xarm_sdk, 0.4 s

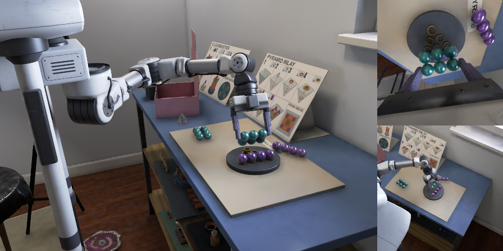R 696 -121 109, -10 -45 -89, 98 -19 -1, 89. Base. Camera 158 -940 541, 34 86 -38, 92 -39 -6
arm.set_servo_cartesian([696.1, -121.1, 109.3, -179.4, 27.2, 79.2])
arm.set_gripper_position(686)
base.move(0.0, 0.0, 0.0)

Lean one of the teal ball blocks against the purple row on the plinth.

arm.set_servo_cartesian([692.7, -134.7, 81.0, -179.4, 27.2, 79.2])
arm.set_gripper_position(610)
base.move(-0.1, 0.1, 0.0)
